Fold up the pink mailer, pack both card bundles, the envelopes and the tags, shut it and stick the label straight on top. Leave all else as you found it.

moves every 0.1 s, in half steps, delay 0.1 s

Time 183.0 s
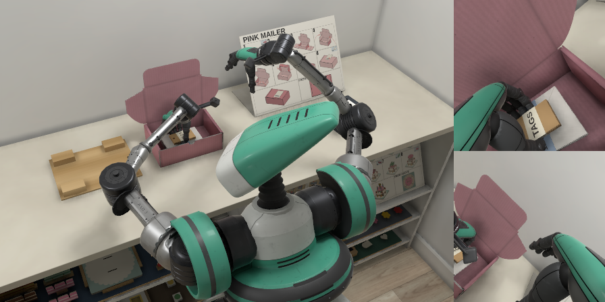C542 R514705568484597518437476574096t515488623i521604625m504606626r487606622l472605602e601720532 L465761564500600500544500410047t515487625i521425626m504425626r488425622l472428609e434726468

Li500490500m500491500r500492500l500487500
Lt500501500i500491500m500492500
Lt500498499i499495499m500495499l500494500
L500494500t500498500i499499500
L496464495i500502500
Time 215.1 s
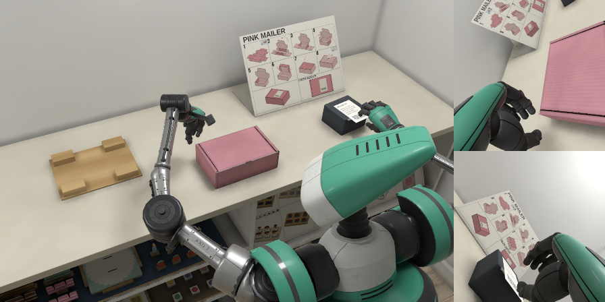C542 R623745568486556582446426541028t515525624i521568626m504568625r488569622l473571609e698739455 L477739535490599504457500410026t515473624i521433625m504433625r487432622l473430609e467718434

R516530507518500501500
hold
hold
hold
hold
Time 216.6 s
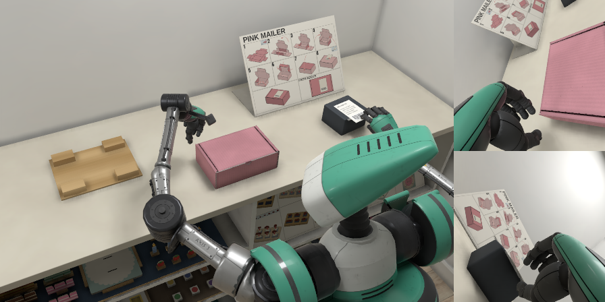C542 R626753576486543589447421530028t515525624i521568626m504568625r488569622l473571609e694755455 L478738535490599505457500410026t515473624i521433625m504433625r487432622l473430609e467717433

R480502536e498466548
R482500531499500498500e501446549
R487498521e502456532
R494500507500500500500e501480513
hold
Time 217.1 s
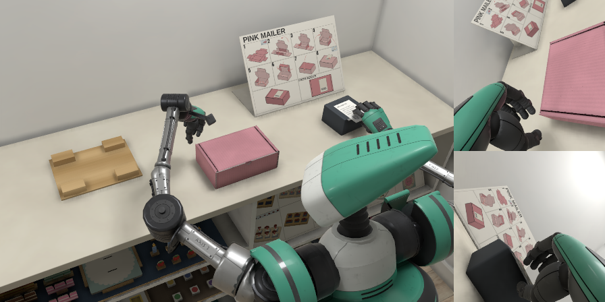C542 R621754584486544589447421530028t515525624i521568626m504568625r488569622l473571609e693746467 L478738535490599505457500410026t515473624i521433625m504433625r487432622l473430609e467718433

Rt500503500i500496500m500498500r500497500l500498500
Rt500505500i500494500m500495500r500495500l500495500
Rt500505500i500494500r500495500
Rt500505500i500494500m500495500r500495500l500495500
Rt500504500i500494500m500495500r500495500l500495500
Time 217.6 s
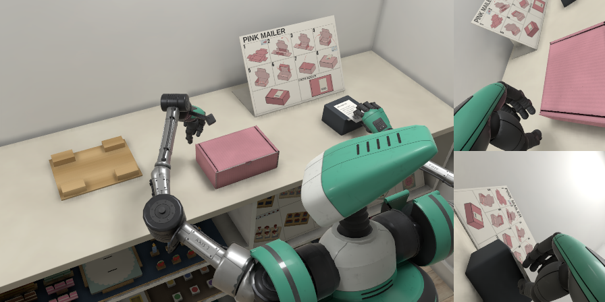C542 R621753584486543589447421530018t515530624i521562626m504564625r488564622l473566609e693745467 L478738535490599505457500410026t515473624i521433625m504433625r487432622l473430609e467718433

Rt500504500i500493500m500495500r500495500l500495500
Rt500504500i500493499m500495500r500495500l500495500
Rt500504500i500496499m500495500r500495500l500495500
Rt499500500i500499499m500495500r500495500l500495500
Rt500499500m500495500r500495500l500495500
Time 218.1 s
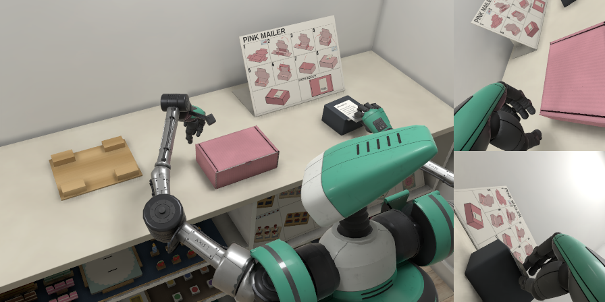C542 R621753584486543589447421530006t515535625i521556626m504556625r488556622l472558609e693745467 L478738535490599505457500410026t515473624i521433625m504433625r487432622l473430609e467718433

Rt500502500i500497500m499500500r500495500l500494500
Rt500506498i500495498m500500499r500496500
R500496500t500509497i500494498
R501482497t500507498i500494498
R504464494i500493498m500499500r500498500l500499500e507480495
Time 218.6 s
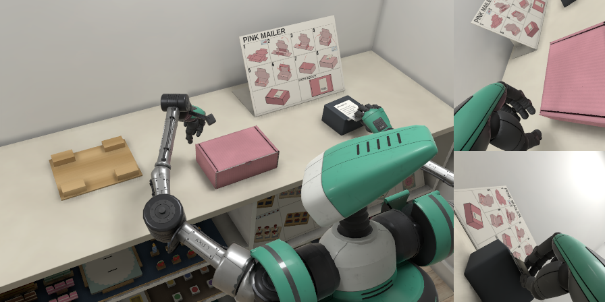C542 R621753584486543589447421530001t515539623i521556626m504554624r487550622l472551609e693745467 L478738535490599505457500410026t515473624i521433625m504433625r487432622l473430609e467718433

R506450489503500503500e509476490
R507444486509500505500t500502499e509482485
R510436483512500508500t499502499i500498499e507490484
R510440483512500508500t500501500i500499500e508494482
R507460491509500505500e504496490
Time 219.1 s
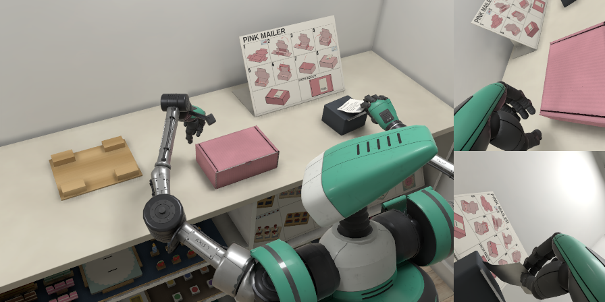C542 R623739581484537591451417525000t515539623i521552625m504553625r487548622l472551609e695741464 L478738535490599505457500410026t515473624i521433625m504433625r487432622l473430609e467717433

R503484497
hold
Rt500503499l500499500
R494498496
R460496482503502501500
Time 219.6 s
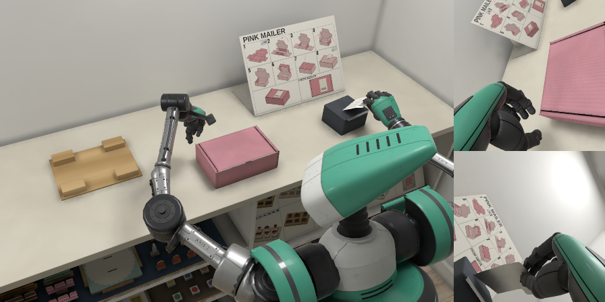C542 R624735580484535592452416523000t515539624i521552625m504553625r487548622l472550609e696740463 L478738535490599505457500410026t515473624i521433625m504433625r487432622l473430609e467718433

R422496467503504501500
R401498458
R400500456500504500500i500498499m500499500
R403498458503504501500t501504499i500497499
R403498458503504501500t501505499
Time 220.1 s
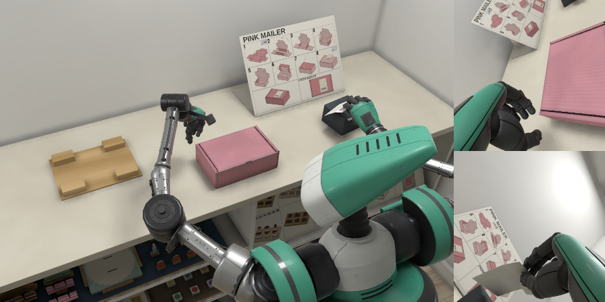C542 R603735571486533593453415524000t515539624i521552625m504553625r487548622l472550609e693734472 L478738535490599505457500410026t515473624i521433625m504433625r487432622l473430609e467718433

R403498458502504499500i499497499m500498499
R402496456502504499500r500499500
R400498456501504502500i499496499m500497499e425460587
R401498458501506502500e408456587
R403496458503506501500t500505498l500499500e399464580
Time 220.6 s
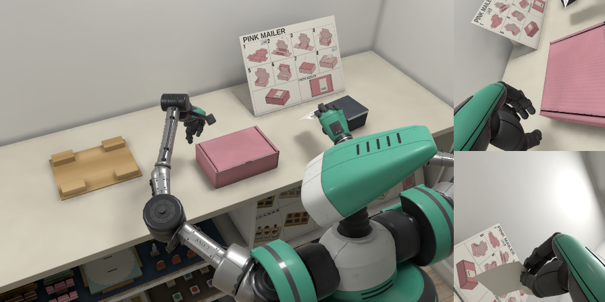C542 R577734560489532594455414524000t515540624i521552625m504552625r487547622l472550609e679725493 L478738535490599505457500410026t515473624i521433625m504433625r487432622l473430609e467718433

R403498458t500506498e394472569
R403498458503504501500e389480561
R402496456503504501500e382482550
R402496456503504501500t501505499e378492539
R403496458502504499500t501506498e379498528
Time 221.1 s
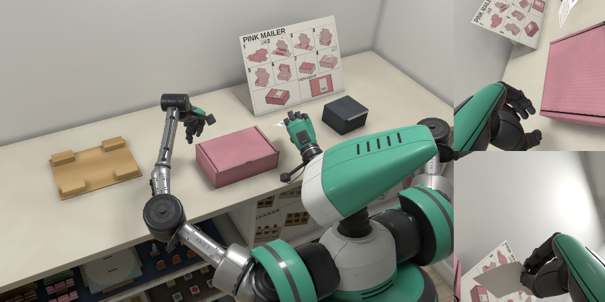C542 R551734548493530595457413524000t515539624i521552626m504552625r487547622l472549609e650718510 L478738535490599505457500410026t515473624i521433625m504433625r487432622l473430609e467717433

R403498458502504499500t500505499e377498516
R403500458503504501500i500497499e379504506
R408502464t500504499e391510497
R414510470500502500500e404514492 L503500501
R424518479e417518488 L521502513501502502500
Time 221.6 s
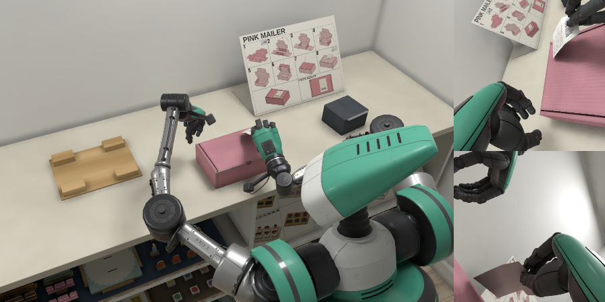C542 R526734538496529596458413525000t515540624i521552626m504552625r487547622l472549609e619718514 L478738535490599505457500410026t515473624i521433625m504433625r487432622l473430609e467717433

R435524488e434520486 L539504527502504504500
R458528493498498501500t500505499i500496499e457518490 L554506536502506506500
R480530493495498498500t500506498m500497499 L559508539505506507500
R495532493487500495500 L559512539505506507500
R500528494484500492500t500505499 L557512535505506507500
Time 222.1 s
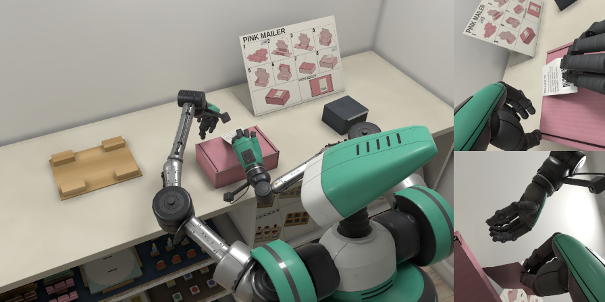C542 R514742535497532595457414527000t515540624i521552626m504552625r487547622l472549609e603723511 L489740543486599507453500412026t515473624i521433625m504433625r487432622l473430609e472717440

R503522492486498493500m501498499 L556514531506508504500
R502512495490500496500 L554516527508508503500e518502518
R502504499t500505498 L554518526510508503500e516502517
L552516522508508503500
R502500499 L534512514
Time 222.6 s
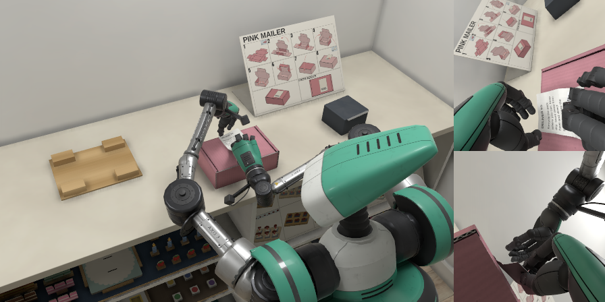C542 R514746534499541591453419536000t515539625i521551626m505551625r487547622l472549609e604725511 L503744551483598514447503415026t515473624i521433625m504433625r487432622l473430609e478718446

L513502505502502499500
hold
hold
hold
hold
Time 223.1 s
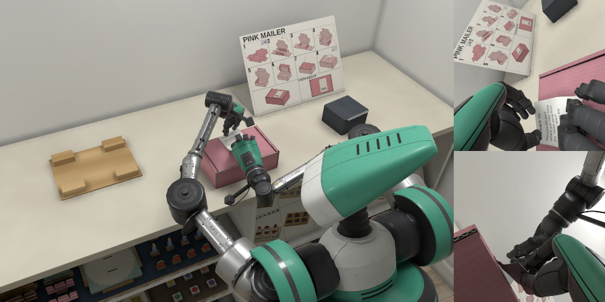C542 R514746534499541591453419536000t515539624i521551626m505551625r487547622l472549609e604725511 L506745553484597516446504416026t515473624i521433625m504433625r487432622l473430609e479719448

L500500500
hold
L500500500
L500500500
hold
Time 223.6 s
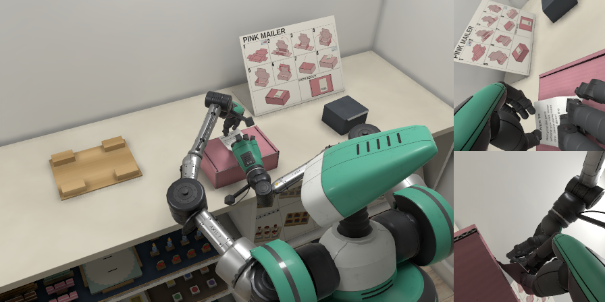C542 R514746534499541591453419536000t515539624i521551626m505551625r487547622l472549609e604725511 L506745553484597515446504416026t515473624i521433625m504433625r487432622l473430609e479719448

hold
R500496496
R501494493
R501494491
R502498488
R502504488
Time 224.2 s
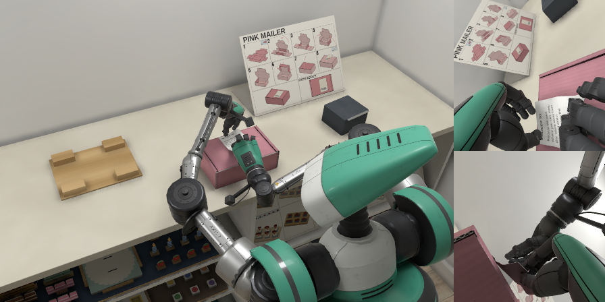C542 R514746533499541591453419536000t515539624i521551626m505551625r487547622l472549609e604725511 L506745553484597515446504416026t515473624i521433625m504433625r487432622l473430609e479719448

R503506490
R502504495
hold
hold
hold
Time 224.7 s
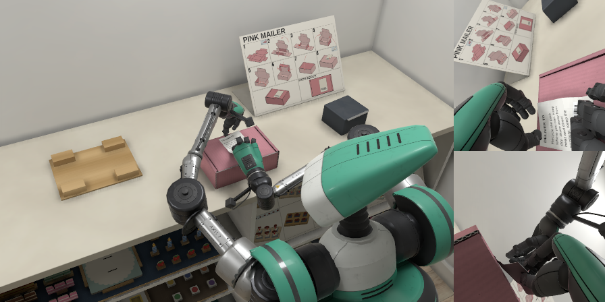C542 R515747531499541591453419536000t515539624i521551626m505551625r487547622l472549609e603725511 L506745553484597515446504416026t515473624i521433625m504433625r487432622l473430609e479719448

L502518499
L502536499
L502540499
Rt501504499i500498499m500499499 L502526499
R497496499t500502499i500499499m500501500 L501518497
